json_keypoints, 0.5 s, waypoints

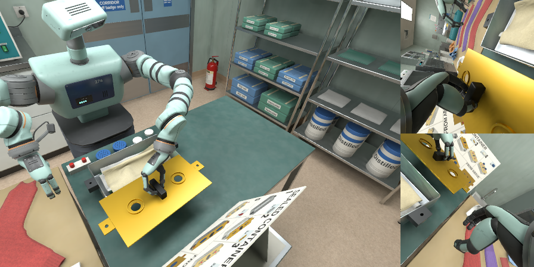R 497 -261 978, -3 0 -100, 100 1 -3, 34, tips 13 16 104, 18 63 105, 3 63 105. L 679 -23 966, 41 0 -91, -2 100 -1, 14, tips 13 -28 104, 18 -53 105, 3 -54 105. Base. Camera 1030 -203 1517, -55 53 -65, 65 75 6
{"right": {"points": [501.0, -261.0, 1097.7, 469.9, -261.1, 978.6, 524.0, -260.6, 976.8], "thumb": [12.9, 16.0, 104.0], "index": [18.0, 62.6, 105.1], "middle": [3.0, 62.8, 105.3]}, "left": {"points": [629.2, -23.1, 1075.6, 678.4, -6.2, 966.1, 679.1, -39.7, 966.4], "thumb": [13.2, -27.6, 103.8], "index": [18.1, -53.5, 105.0], "middle": [2.6, -54.0, 104.6]}, "base": [0.0, 0.0, 0.000]}

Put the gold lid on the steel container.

{"right": {"points": [500.3, -260.7, 1097.7, 469.1, -260.9, 978.7, 523.4, -260.5, 976.9], "index": [18.1, 62.5, 105.1], "middle": [3.0, 62.4, 105.2]}, "left": {"points": [581.9, 0.6, 1078.4, 631.9, 9.7, 969.2, 631.9, -10.3, 969.4], "thumb": [18.0, -62.1, 83.3], "index": [16.6, -27.7, 92.7], "middle": [3.9, -40.9, 98.7]}, "base": [0.1, 0.0, 0.000]}
